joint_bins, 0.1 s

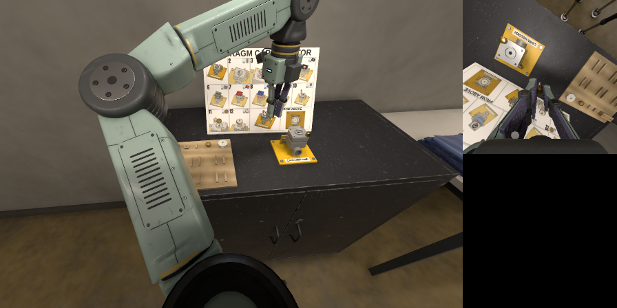R joints -37 120 73 90 59 105 -96, 682 -132 160, 0 0 -100, -57 82 0, 10. Torso joints 590. Camera 237 -1 422, 71 -1 -71, -2 -100 0

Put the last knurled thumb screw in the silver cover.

138 126 128 124 131 130 122 16 127
